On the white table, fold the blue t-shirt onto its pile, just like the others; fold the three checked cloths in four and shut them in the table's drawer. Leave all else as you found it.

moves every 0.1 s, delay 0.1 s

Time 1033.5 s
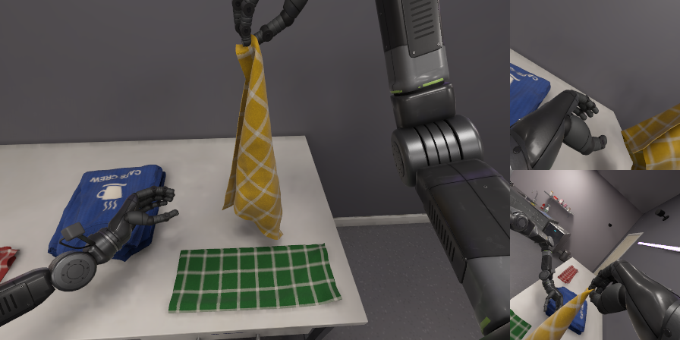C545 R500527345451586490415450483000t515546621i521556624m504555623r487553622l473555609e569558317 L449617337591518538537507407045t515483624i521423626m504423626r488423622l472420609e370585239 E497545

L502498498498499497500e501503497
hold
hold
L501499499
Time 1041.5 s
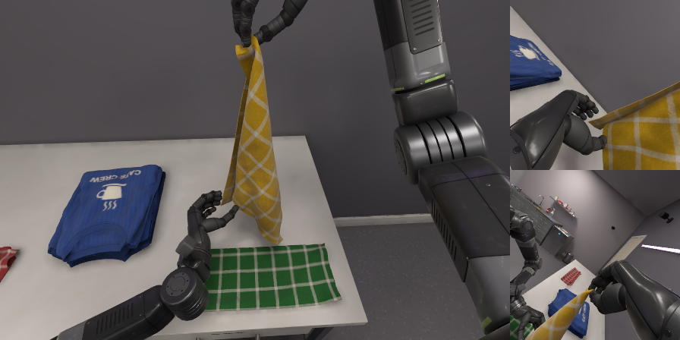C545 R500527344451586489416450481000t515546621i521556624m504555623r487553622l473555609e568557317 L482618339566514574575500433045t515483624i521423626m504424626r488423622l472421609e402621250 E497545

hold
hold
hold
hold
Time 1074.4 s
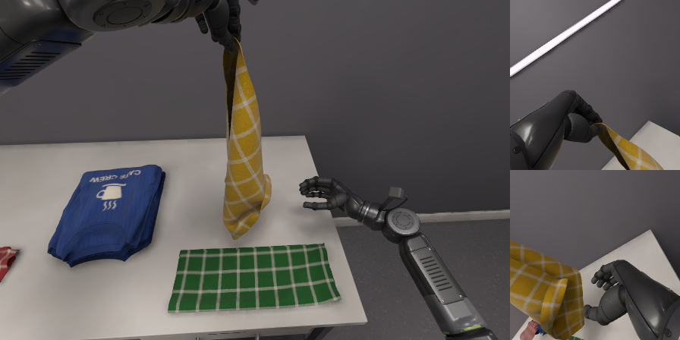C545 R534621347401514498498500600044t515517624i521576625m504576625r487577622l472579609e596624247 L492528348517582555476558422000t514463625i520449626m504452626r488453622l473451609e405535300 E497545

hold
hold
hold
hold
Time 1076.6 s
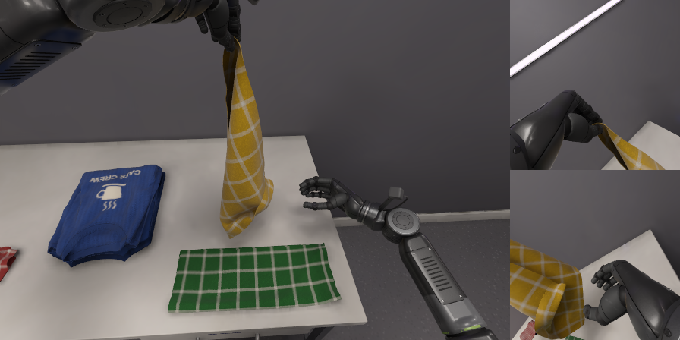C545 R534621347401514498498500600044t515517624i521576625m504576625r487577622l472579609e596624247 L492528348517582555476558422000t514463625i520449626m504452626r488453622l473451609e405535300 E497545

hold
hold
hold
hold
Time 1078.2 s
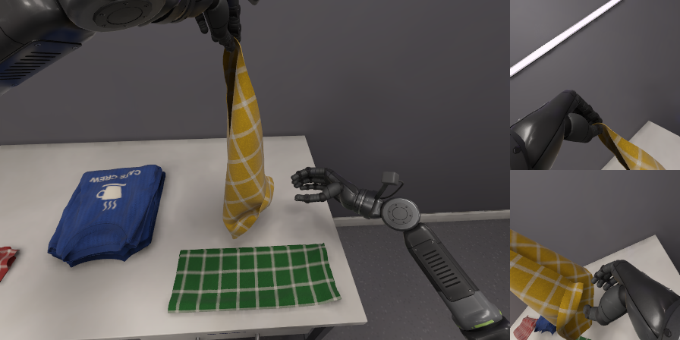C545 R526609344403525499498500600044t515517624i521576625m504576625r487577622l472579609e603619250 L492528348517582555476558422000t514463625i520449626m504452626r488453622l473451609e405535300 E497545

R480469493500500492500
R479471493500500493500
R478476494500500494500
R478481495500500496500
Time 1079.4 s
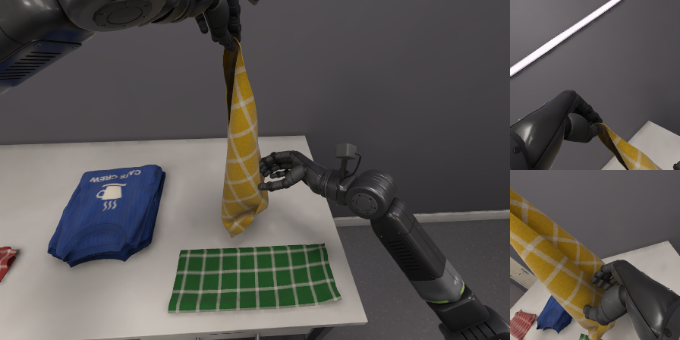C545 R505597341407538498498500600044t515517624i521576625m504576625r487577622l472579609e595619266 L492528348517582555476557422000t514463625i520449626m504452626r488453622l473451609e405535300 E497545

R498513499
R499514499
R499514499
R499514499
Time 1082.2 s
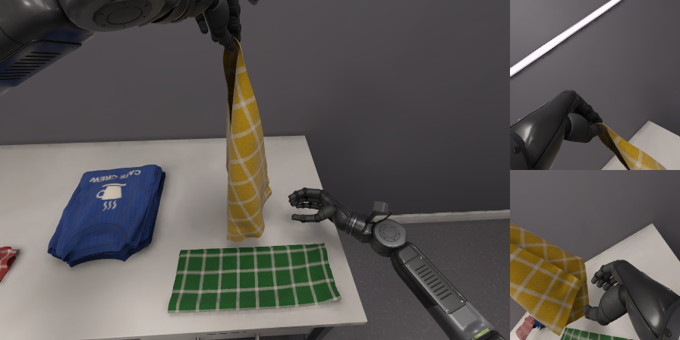C545 R527628342402517499498500600044t515517624i521576625m504576625r487577622l472579609e603620246 L492528348517582555476558422000t514463625i520449626m504452626r488453622l473451609e405535300 E497545

hold
hold
hold
hold
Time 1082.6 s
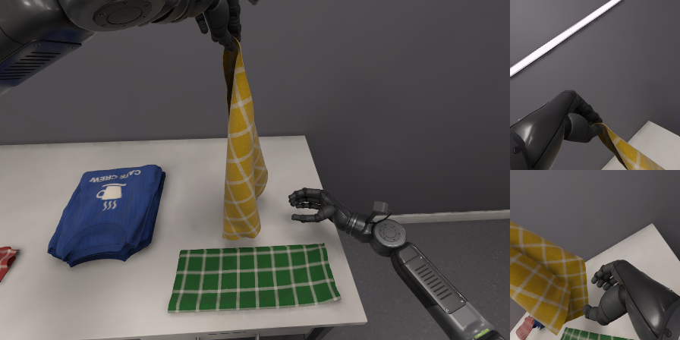C545 R527628342402517498498500600044t515517624i521576625m504576625r487577622l472579609e603620246 L492528348517582555476558422000t514463625i520449626m504452626r488453622l473451609e405535300 E497545

hold
hold
hold
hold
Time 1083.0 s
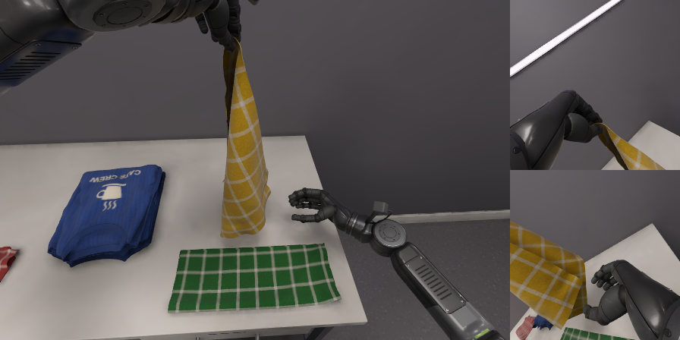C545 R527628342402517498498500600044t515517624i521576625m504576625r487577622l472579609e603620246 L492528348517582555476558422000t514463625i520449626m504452626r488453622l473451609e405535300 E497545

hold
hold
hold
hold
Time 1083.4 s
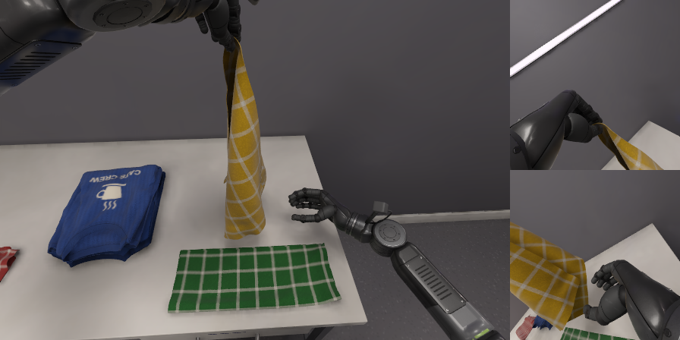C545 R527628342402517498498500600044t515517624i521576625m504576625r487577622l472579609e603620246 L492528348517582555476558422000t514463625i520449626m504452626r488453622l473451609e405535300 E497545

hold
hold
hold
hold
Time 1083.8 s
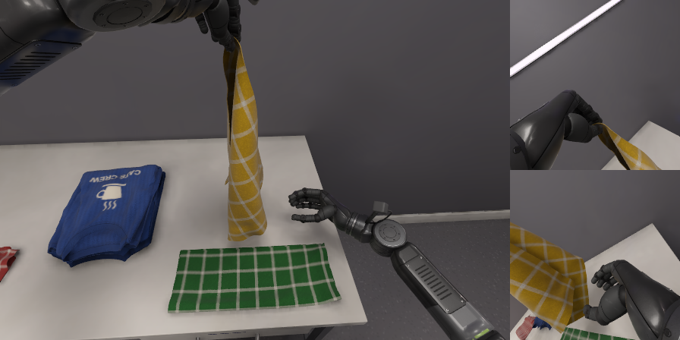C545 R527628342402517498498500600044t515517624i521576625m504576625r487577622l472579609e603620246 L492528348517582555476558422000t514463625i520449626m504452626r488453622l473451609e405535300 E497545

hold
hold
hold
hold
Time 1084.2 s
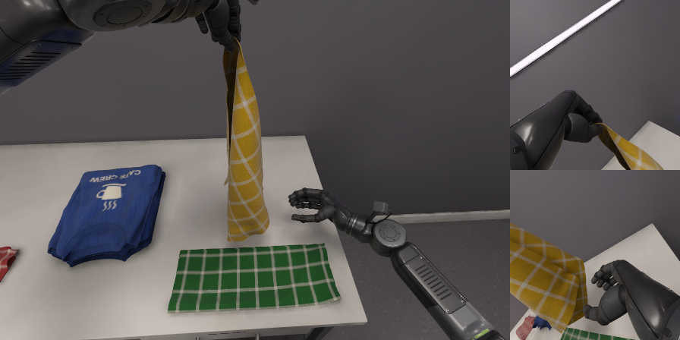C545 R527628342402517498498500600044t515517624i521576625m504576625r487577622l472579609e603620246 L492528348517582555476558422000t514463625i520449626m504452626r488453622l473451609e405535300 E497545

hold
hold
hold
hold
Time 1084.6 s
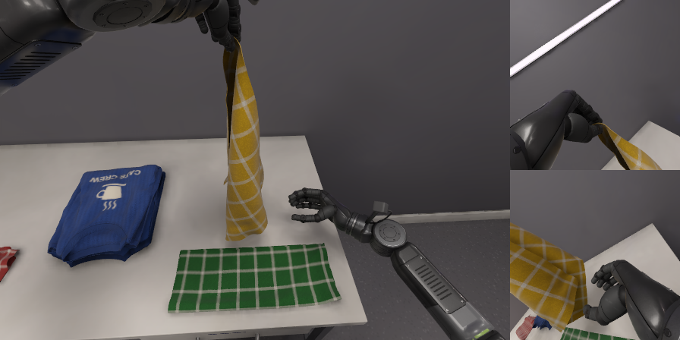C545 R527628342402517498498500600044t515517624i521576625m504576625r487577622l472579609e603620246 L492528348517582555476558422000t514463625i520449626m504452626r488453622l473451609e405535300 E497545

hold
hold
hold
hold
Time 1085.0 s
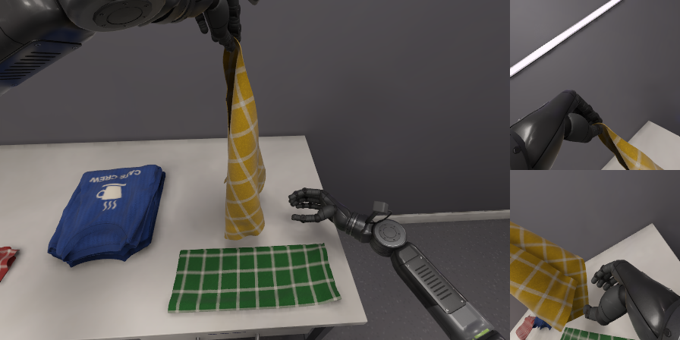C545 R527628342402517498498500600044t515517624i521576625m504576625r487577622l472579609e603620246 L492528348517582555476558422000t514463625i520449626m504452626r488453622l473451609e405535300 E497545

hold
hold
hold
hold
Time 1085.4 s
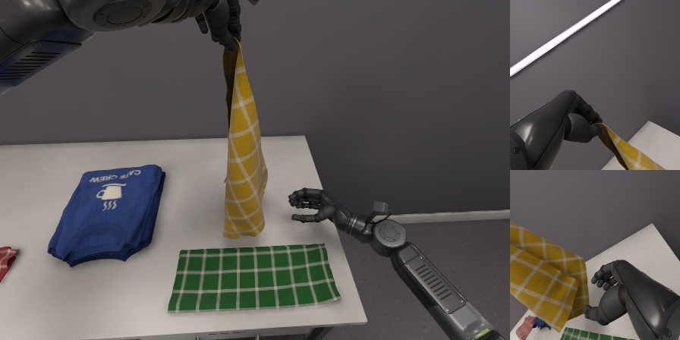C545 R527628342402517498498500600044t515517624i521576625m504576625r487577622l472579609e603620246 L492528348517582555476558422000t514463625i520449626m504452626r488453622l473451609e405535300 E497545

hold
hold
hold
hold
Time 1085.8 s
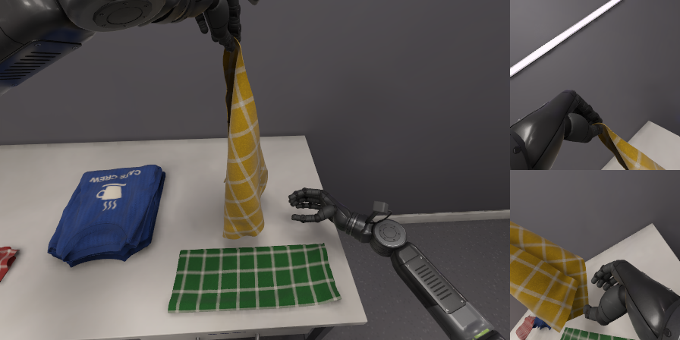C545 R527628342402517498498500600044t515517624i521576625m504576625r487577622l472579609e603620246 L492528348517582555476558422000t514463625i520449626m504452626r488453622l473451609e405535300 E497545

hold
hold
hold
hold
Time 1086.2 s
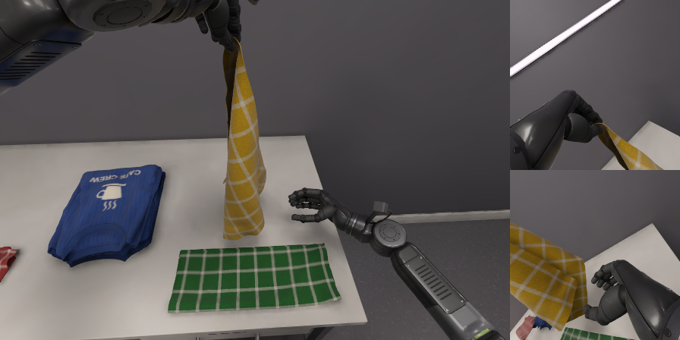C545 R527628342402517498498500600044t515517624i521576625m504576625r487577622l472579609e603620246 L492528348517582555476558422000t514463625i520449626m504452626r488453622l473451609e405535300 E497545

hold
hold
hold
hold
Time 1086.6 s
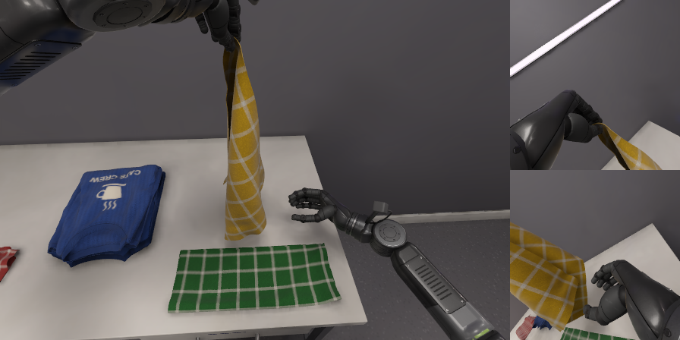C545 R527628342402517498498500600044t515517624i521576625m504576625r487577622l472579609e603620246 L492528348517582555476558422000t514463625i520449626m504452626r488453622l473451609e405535300 E497545

hold
hold
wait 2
L499499499500501500500
L498499498500505500500
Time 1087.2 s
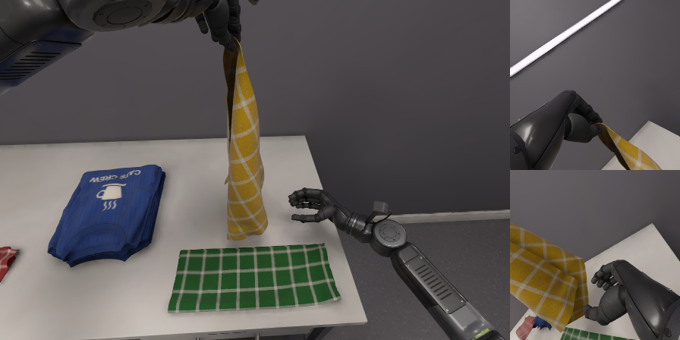C545 R527628342402517498498500600044t515517624i521576625m504576625r487577622l472579609e603620246 L492528348517582555476558422000t514463625i520449626m504452626r488453622l473451609e405535300 E497545

L497499498500510500500
L497499498500513500500e485506492
L496498498499514500500
L496498498499514501500
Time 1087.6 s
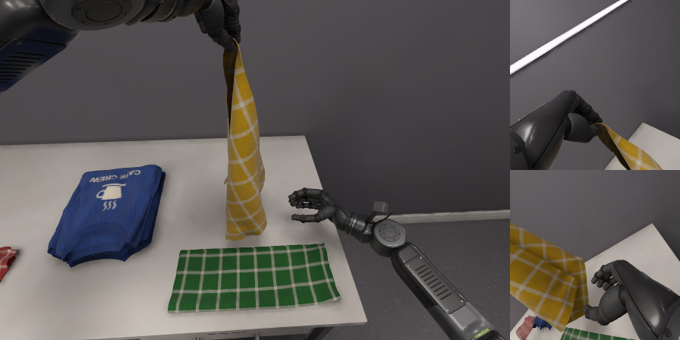C545 R527628342402517498498500600044t515517624i521576625m504576625r487577622l472579609e603620246 L491528348523582553467557425000t514463625i520449626m504452626r488453622l473451609e401537298 E497545

L497499498500513500500
L498499498500513500500
L498499498500513500500
L498498499499514500500
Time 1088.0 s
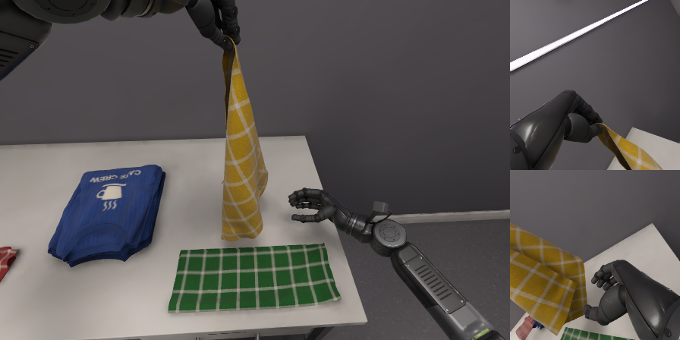C545 R527628342402517498498500600044t515517624i521576625m504576625r487577622l472579609e603620246 L491528347531583547453556432000t514463625i520449626m504452626r488453622l473451609e396541296 E497545

L498499498499514500500
L497499499500513500500
L497499498500513500500
L498499499499513500500
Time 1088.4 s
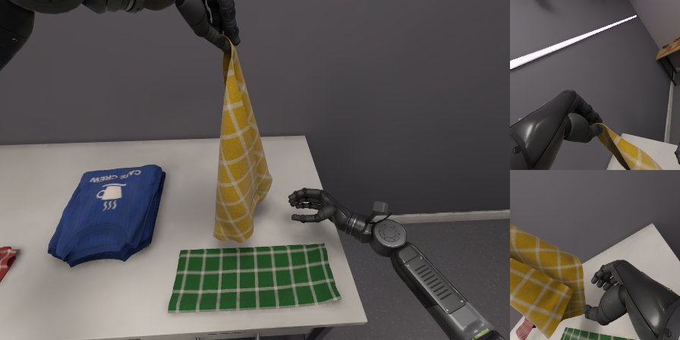C545 R527628342402517498498500600044t515517624i521576625m504576625r487577622l472579609e603620246 L491528347539583539441556442000t514463625i520449626m504452626r488453622l473451609e394544295 E497545

L499499498499514500500
L499499498500514501500
L499499498500513501500
L498499498500513500500
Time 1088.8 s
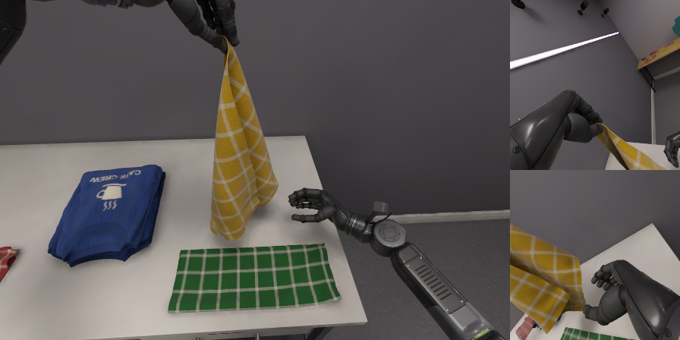C545 R527628342402517498498500600044t515517624i521576625m504576625r487577622l472579609e603620246 L490528346546584531430555454000t514463625i520449626m504452626r488453622l473451609e394548295 E497545

L498499498499513500500
L498499498500513501500
L499499498500514501500
L499499498500514501500
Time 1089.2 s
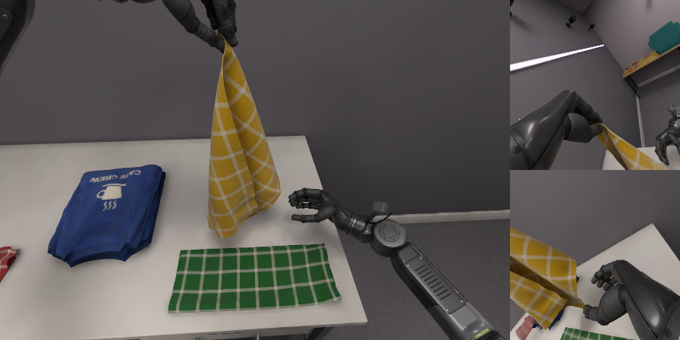C545 R527628342402517498498500600044t515517624i521576625m504576625r487577622l472579609e603620246 L490527345550584522423554467000t514463625i520449626m504452626r488453622l473451609e397550297 E497545

L499499498500513501500
L499499498500513501500
L499499497500513501500
L499498497500513501500
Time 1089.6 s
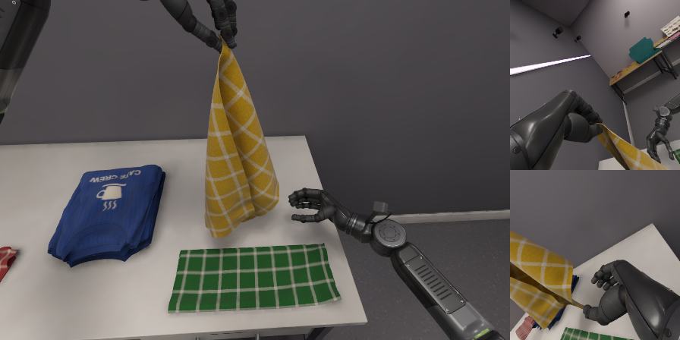C545 R527628342402517498498500600044t515517624i521576625m504576625r487577622l472579609e603620246 L490528345552585512417553482000t514463625i520449626m504452626r488453622l473451609e401552300 E497545

L499499497500513501500
L499499498500514501500
L499499498499514501500
L499499498499513501500
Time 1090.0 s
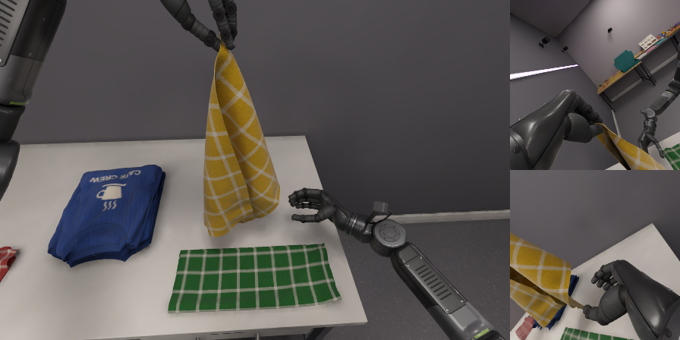C545 R527628342402517498498500600044t515517624i521576625m504576625r487577622l472579609e603620246 L489528344552585502415552498000t514463625i520449626m504452626r488453622l473451609e407552303 E497545

L499499497500513501500
L499498497501513501500
L500498497500514501500
L500499497500513501500e515489505
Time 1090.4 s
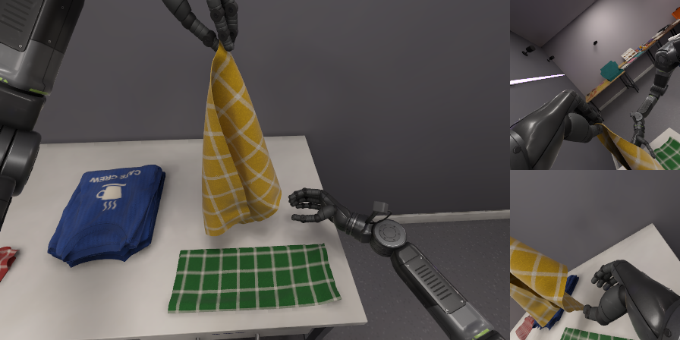C545 R527628342402517498498500600044t515517624i521576625m504576625r487577622l472579609e603620245 L489528343551586492415551514000t514463625i520449626m504452626r488453622l473451609e413550306 E497545

L499499498500512501500
L499498498500508501500
L499499498
hold
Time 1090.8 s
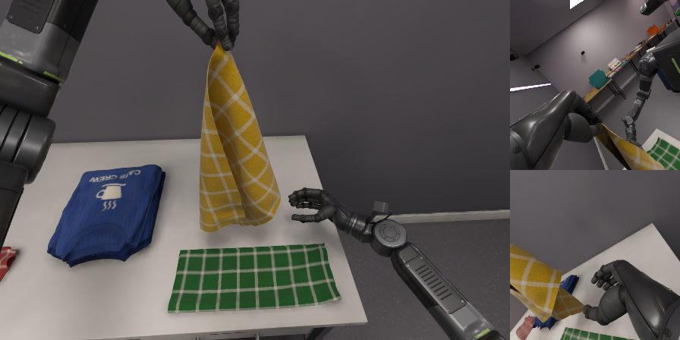C545 R527628342402517498498500600044t515517624i521576625m504576625r487577622l472579609e603620245 L489527342548586484418550528000t514463625i520448626m504452626r488453622l473451609e419546308 E497545

hold
hold
hold
hold
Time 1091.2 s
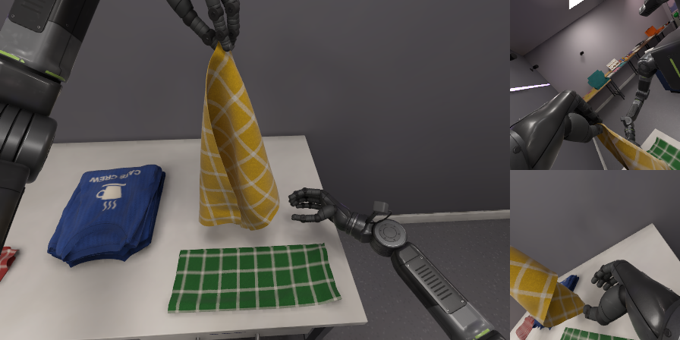C545 R527628342402517498498500600044t515517624i521576625m504576625r487577622l472579609e603620245 L489527342547587483418550528000t514463625i520448626m504452626r488453622l473451609e419546308 E497545

hold
hold
hold
hold
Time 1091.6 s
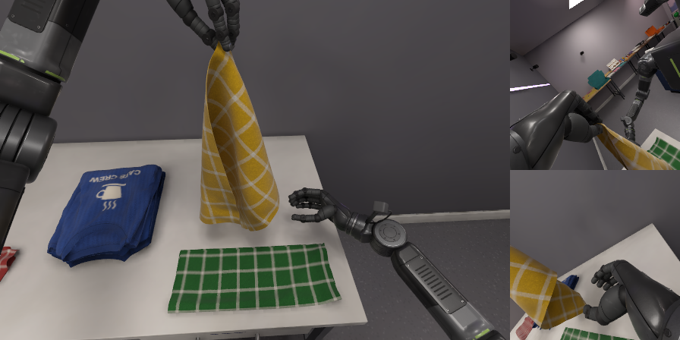C545 R527628342402517498498500600044t515517624i521576625m504576625r487577622l472579609e603620245 L489527342547587483418550528000t514463625i520448626m504452626r488453622l473451609e419546308 E497545

hold
hold
hold
hold
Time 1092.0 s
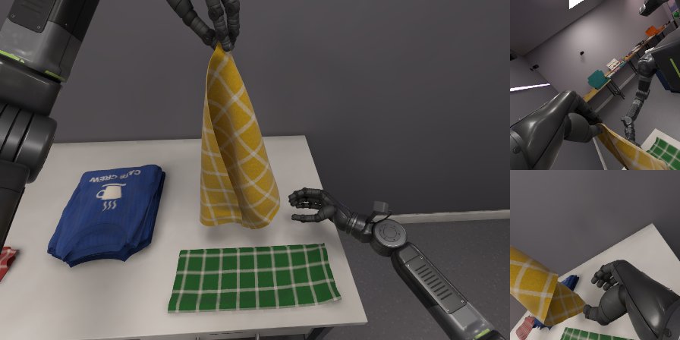C545 R527628342402517498498500600044t515517624i521576625m504576625r487577622l472579609e603620245 L489527342547587484418550528000t514463625i520448626m504452626r488453622l473451609e419546308 E497545

hold
hold
hold
hold
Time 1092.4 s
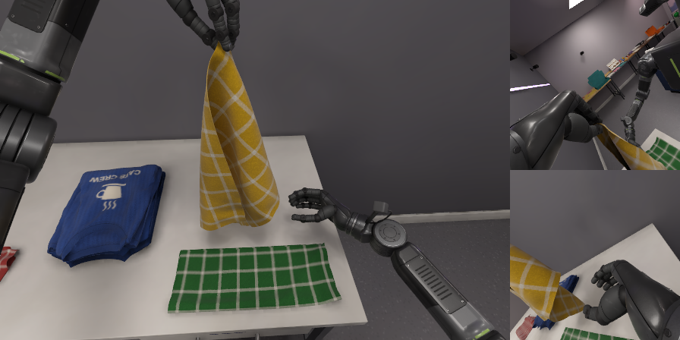C545 R527628342402517498498500600044t515517624i521576625m504576625r487577622l472579609e603620245 L489527342547587484418550528000t514463625i520448626m504452626r488453622l473451609e419546308 E497545

hold
hold
hold
hold
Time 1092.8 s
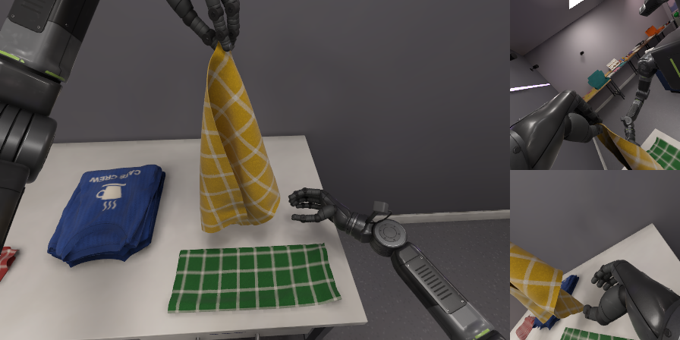C545 R527628342402517498498500600044t515517624i521576625m504576625r487577622l472579609e603620245 L489527342547587484418550528000t514463625i520448626m504452626r488453622l473451609e419546308 E497545

hold
hold
hold
hold
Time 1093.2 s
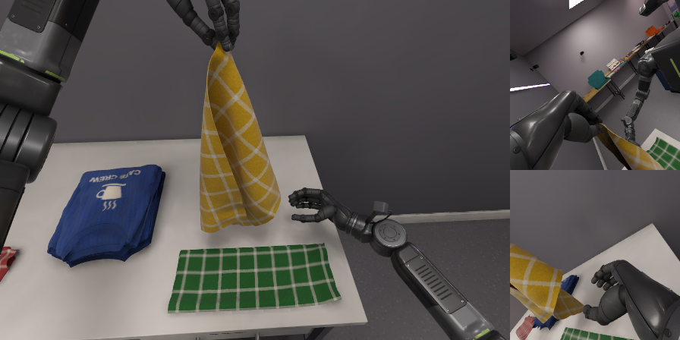C545 R527628342402517498498500600044t515517624i521576625m504576625r487577622l472579609e603620245 L489527342547587484418550528000t514463625i520448626m504452626r488453622l473451609e419546308 E497545

hold
hold
hold
hold
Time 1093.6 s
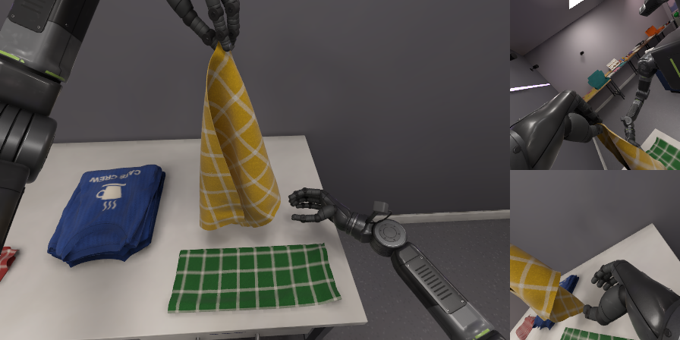C545 R527628342402517498498500600044t515517624i521576625m504576625r487577622l472579609e603620245 L489527342547587484418550528000t514463625i520448626m504452626r488453622l473451609e419546308 E497545

hold
hold
hold
hold
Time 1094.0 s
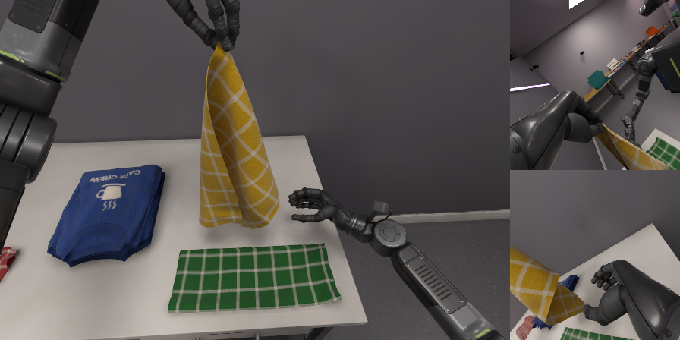C545 R527628342402517498498500600044t515517624i521576625m504576625r487577622l472579609e603620245 L489527342547587484418550528000t514463625i520448626m504452626r488453622l473451609e419546308 E497545

hold
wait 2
R499496489500503500500t500501500r500499500l500499500
R498493478500506501500t500502500i500498500m500498500r500498500l500498500
R497491472500508501500t501505500m500499500
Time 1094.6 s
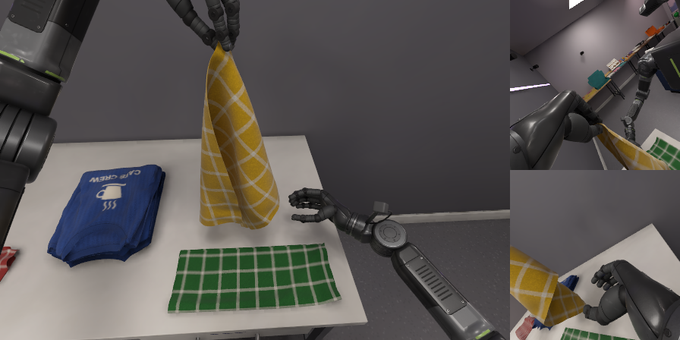C545 R527627341402517500500500600044t515517624i521576625m504576625r487577622l472579609e604620244 L489527342547587483418550528000t514463625i520448626m504452626r488453622l473451609e419546308 E497545

R497491472500508501500t500502500m500499500r500498500
R497491474500508501500t500502500r500498500l500498500
R497492474500508502500t500507499i500497500m500498500r500498500l500498500e509490476
R493491476501507502500t500499500i500501500m500501500e499498474
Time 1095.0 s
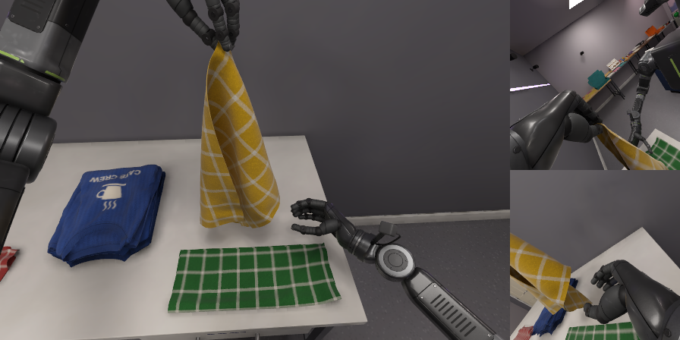C545 R526624331402516511511500599039t515521624i521574625m504575625r487574622l472577609e610615234 L489527342547587484418550528000t514463625i520448626m504452626r488453622l473451609e419546308 E497545

R489491478501506502500t500505499i500497500m500498500
R483491483501506501500t500497500i500499500
R479492486500506500500t500503500m500499500
R477493490500506500500t500497501m500499501
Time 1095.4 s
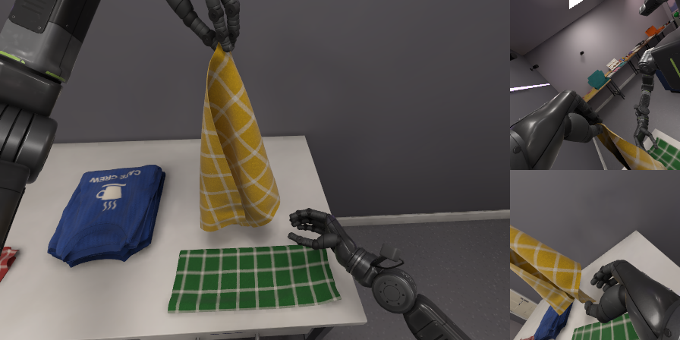C545 R522621322403514520520500598033t515524624i521572625m504573625r487573622l472575609e602619221 L489528342547587483418550528000t514463625i520448626m504452626r488453622l473451609e419546308 E497545

R476493491500506500500m500499500
R475494492500506500500m500499500
R475494492500506500500e450509481
R475494491500506500500e458504484
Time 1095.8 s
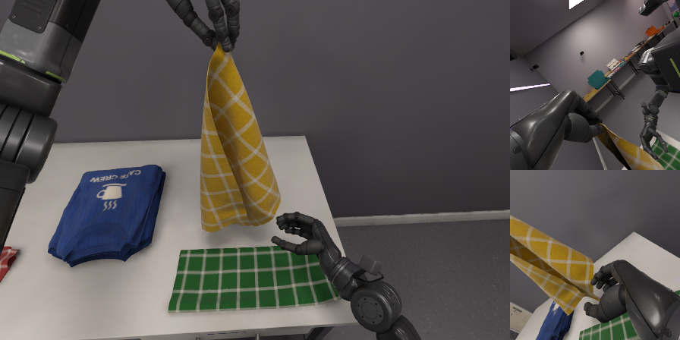C545 R513619319405514529529500596035t515522624i521572625m504572625r487573622l472575609e579628210 L489528342547587484418550528000t514463625i520448626m504452626r488453622l473451609e420546308 E497545

R476494492500505500500
R485495495500503500500
hold
L501499500
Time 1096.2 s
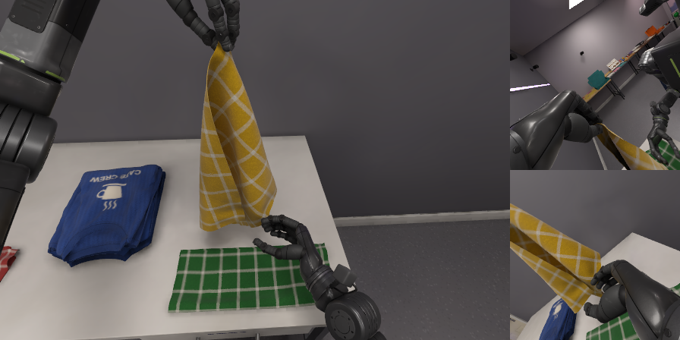C545 R505616317407514535536500593035t515522625i521572625m504572625r487573622l472575609e564629204 L489527342547587484418550528000t514463625i520448626m504452626r488453622l473451609e420546309 E497545

hold
hold
hold
hold
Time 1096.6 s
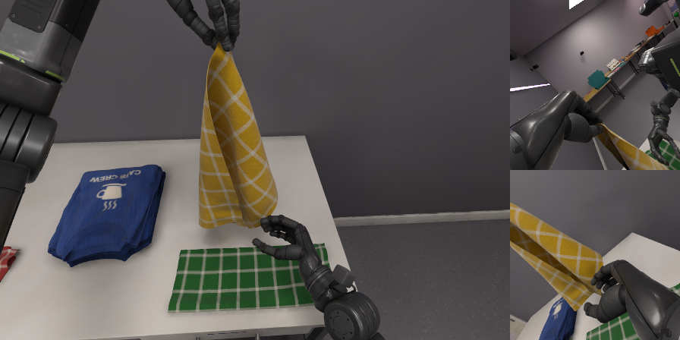C545 R505616317407514535536500593035t515522625i521572625m504572625r487573622l472575609e563629204 L489527342547587484418550528000t514463625i520448626m504452626r488453622l473451609e420546308 E497545

hold
hold
hold
hold
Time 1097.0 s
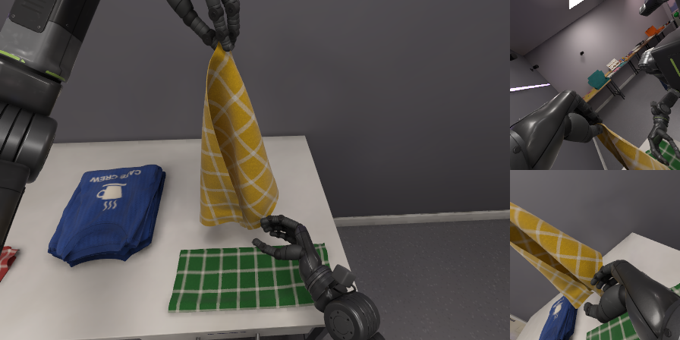C545 R505616317407514535536500593035t515522625i521572625m504572625r487573622l472575609e563629204 L489527342547587484418550528000t514463625i520448626m504452626r488453622l473451609e420546308 E497545

hold
hold
hold
hold
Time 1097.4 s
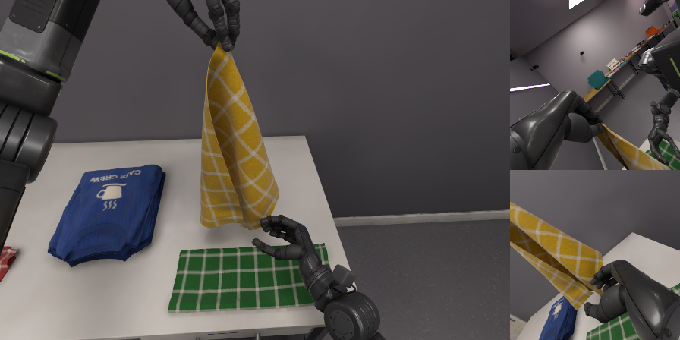C545 R505616317407514535535500593035t515522625i521572625m504572625r487573622l472575609e563629204 L489527342547587484418550528000t514463625i520448626m504452626r488453622l473451609e420546308 E497545

hold
hold
hold
hold
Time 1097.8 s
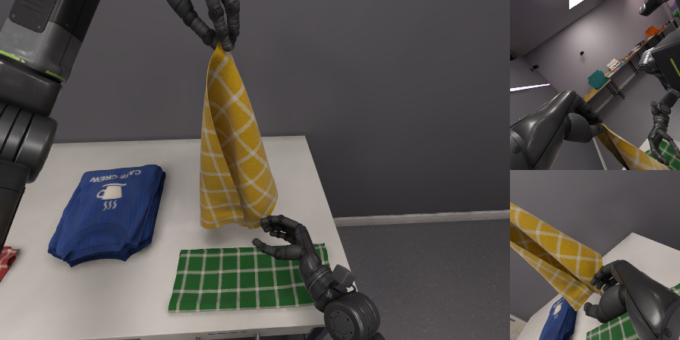C545 R505616317407514535535500593035t515522625i521572625m504572625r487573622l472575609e563629204 L489527342547587484418550528000t514463625i520448626m504452626r488453622l473451609e420546308 E497545

hold
hold
hold
hold
R500492503e501502506 L501500503500498500500
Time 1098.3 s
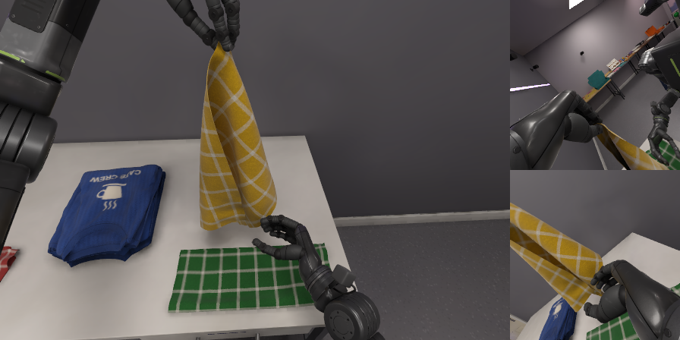C545 R505616317407514535535500593035t515522625i521572625m504572625r487573622l472575609e563629204 L489527342547587484418550528000t514463625i520448626m504452626r488453622l473451609e420546308 E497545

R499485506500499500500e504505513 L501501506500496500500
R499481508e506506518 L500501508500495500500
R499482507501499501500e507506518 L500501507500494500500
R499481507501499501500e508505519 L501501507500494500500
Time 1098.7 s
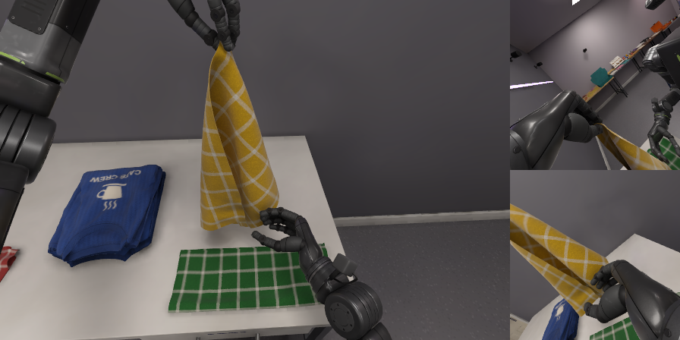C545 R504611319407514534535500594035t515522625i521572625m504572625r487573622l472575609e565631209 L489528345548587486417550523000t514463625i520448626m504452626r488453622l473451609e419546308 E497545

R499481506500498501500e509505521 L501501507500494500500
R499481507500498501500e510504523 L501500507501495500500
R498482507e511504524 L501501507501495500500
R498481507501499501500e512503525 L501501507500495500500
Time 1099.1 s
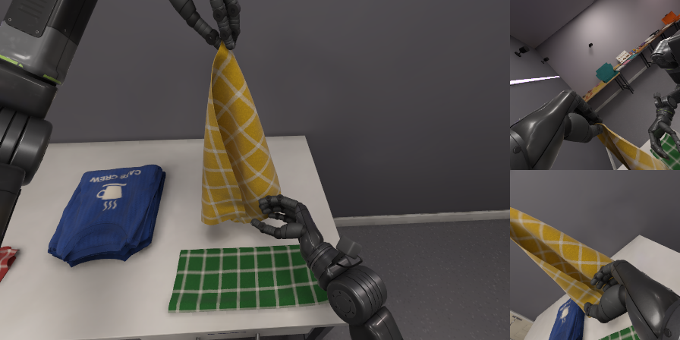C545 R504604322406512532532500595035t515522625i521572625m504572625r487573622l472575609e568633217 L489529348549587490415550517000t514463625i520449626m504452626r488453622l473451609e418547308 E497545

R499481506e511502525 L501501507500494500500
R499481506500498501500e506502524 L501501506500494500500
R499481506e501502523 L500501506500495500500
R498481507500498501500e497502521 L500501506500495500500
